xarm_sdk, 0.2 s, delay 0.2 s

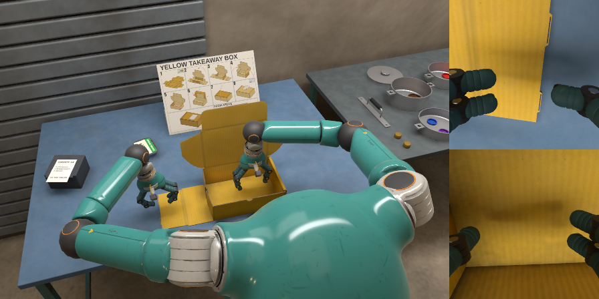R 481 -36 50, 0 0 -100, 4 100 0, 79, tips 0 -49 146, 12 48 146, -12 47 147. L 480 289 51, -1 -17 -98, 4 98 -17, 43, tips 0 30 130, 12 -30 131, -12 -29 130. Base. Camera -356 267 1029, 71 -18 -68, -27 -96 -3
right.set_servo_cartesian([480.9, -35.6, 49.8, 179.8, 0.0, 178.0])
right.set_gripper_position(535)
right.move_thumb(0.0, -48.9, 145.5)
right.move_index(11.5, 47.8, 146.5)
right.move_middle(-11.5, 47.3, 146.5)
left.set_servo_cartesian([480.0, 289.0, 50.7, -170.0, 0.0, 177.8])
left.set_gripper_position(288)
left.move_thumb(0.0, 30.4, 129.8)
left.move_index(11.5, -29.6, 130.7)
left.move_middle(-11.5, -29.3, 130.4)
base.move(0.0, 0.0, 0.0)

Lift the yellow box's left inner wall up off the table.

right.set_servo_cartesian([481.5, -35.7, 46.6, 179.8, 0.0, 178.0])
right.set_gripper_position(537)
right.move_thumb(0.0, -49.0, 145.5)
right.move_index(11.5, 47.8, 146.4)
right.move_middle(-11.5, 48.0, 146.5)
left.set_servo_cartesian([479.3, 289.1, 45.4, -169.9, -0.1, 178.1])
left.set_gripper_position(289)
left.move_thumb(0.0, 31.3, 129.9)
left.move_index(11.5, -30.0, 130.8)
left.move_middle(-11.5, -29.0, 130.3)
base.move(0.0, 0.1, 0.0)
